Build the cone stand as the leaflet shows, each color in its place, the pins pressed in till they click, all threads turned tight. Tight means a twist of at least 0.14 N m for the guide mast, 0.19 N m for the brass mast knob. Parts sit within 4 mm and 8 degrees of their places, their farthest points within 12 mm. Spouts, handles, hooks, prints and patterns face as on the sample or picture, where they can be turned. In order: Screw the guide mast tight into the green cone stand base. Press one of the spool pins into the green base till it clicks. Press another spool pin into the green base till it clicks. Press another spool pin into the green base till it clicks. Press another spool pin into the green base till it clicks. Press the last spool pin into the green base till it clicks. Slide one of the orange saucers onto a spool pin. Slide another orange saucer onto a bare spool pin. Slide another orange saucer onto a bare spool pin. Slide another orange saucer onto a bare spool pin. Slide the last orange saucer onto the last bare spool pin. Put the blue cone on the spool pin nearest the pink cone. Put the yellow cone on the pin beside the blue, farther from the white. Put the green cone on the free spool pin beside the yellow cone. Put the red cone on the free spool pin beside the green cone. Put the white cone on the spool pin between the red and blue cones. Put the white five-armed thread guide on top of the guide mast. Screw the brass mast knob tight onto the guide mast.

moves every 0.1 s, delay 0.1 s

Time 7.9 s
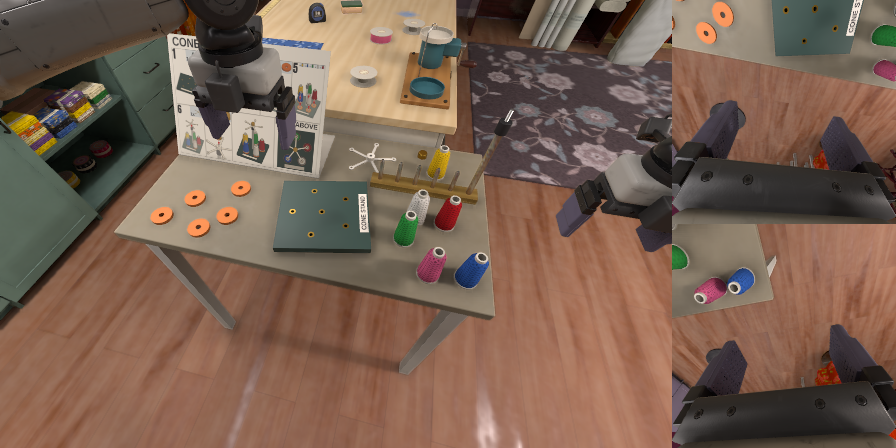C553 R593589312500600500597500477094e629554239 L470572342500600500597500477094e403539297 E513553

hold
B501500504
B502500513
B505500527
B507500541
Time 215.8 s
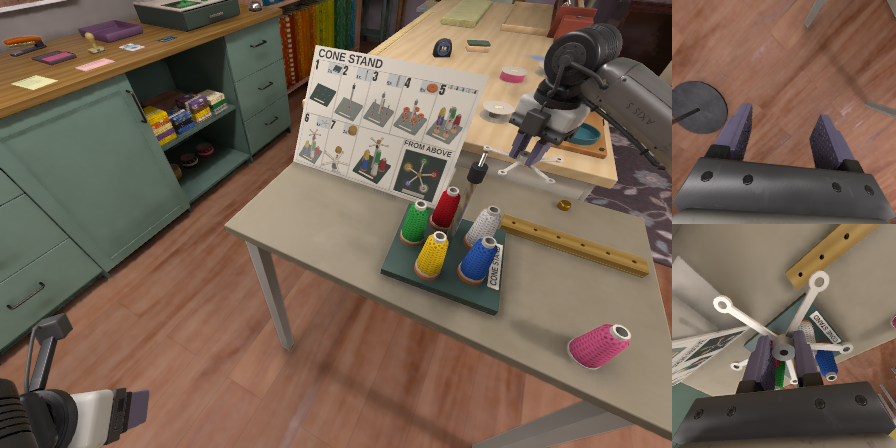C548 R589584371500600501557501418023e628566305 L425616271495595532599501514066e375560194 E468547

R471462472499491500500e495484502
R467464473499491500500e493477502
R463468474499492500500e491474502
R460474476499493500500e487476505
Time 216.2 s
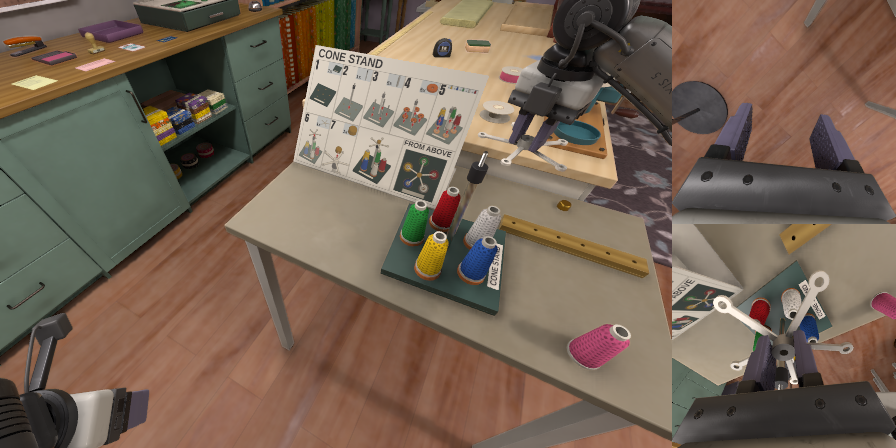C548 R577568359500600501567500426023e627559304 L425616271495595532599501514066e375560194 E468547

R459483479499494500500e486483507
R462490483e486488508
R470496488e489491506
R480500492
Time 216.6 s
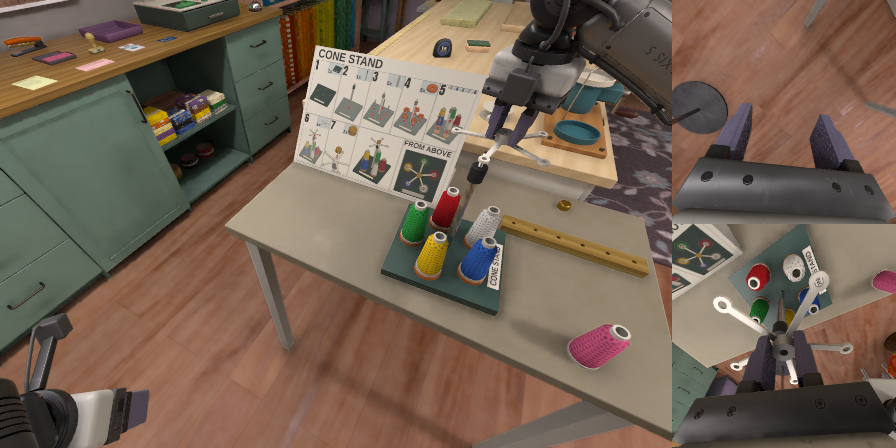C548 R561562351501600500572500430023e621552307 L425616271495595532599501514066e375560194 E468547

R489501496500500501500
R495501499
R499500500
hold
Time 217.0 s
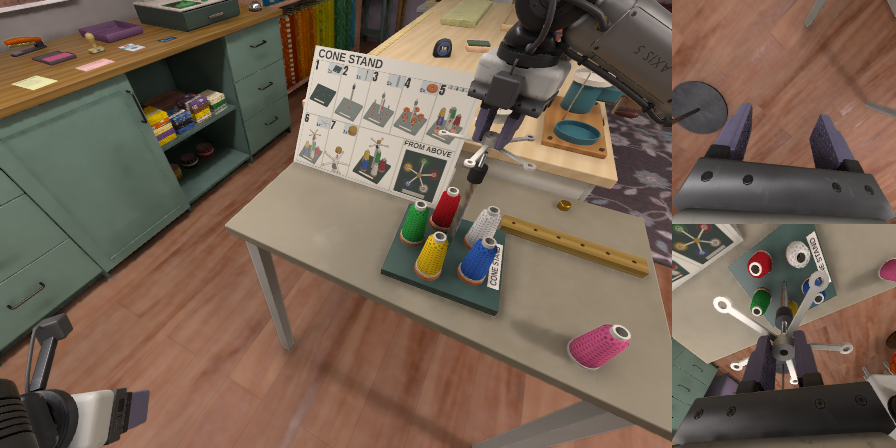C548 R557562350500600500572500430023e619550308 L425616271495595532599501514066e375560194 E468547

hold
R500501500
R500503500
R500505500
R501506500
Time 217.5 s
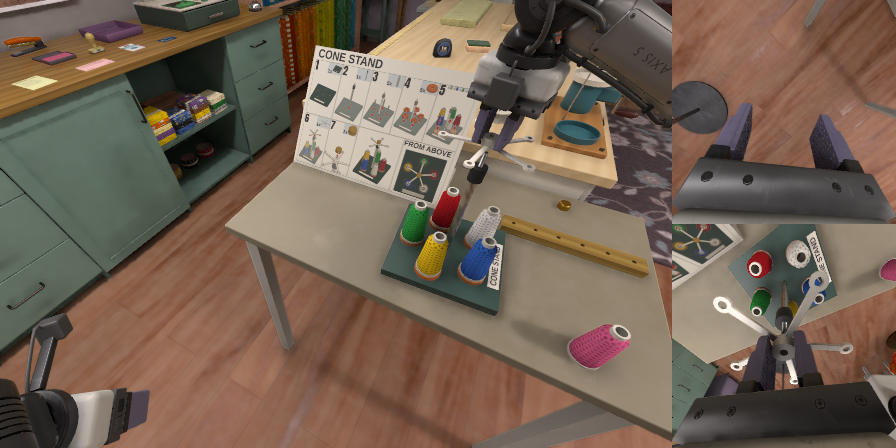C548 R557563350500600500572500430023e619550308 L425616271495595532599501514066e375560194 E468547

R501506500
R500505500
R499505500
R500505500
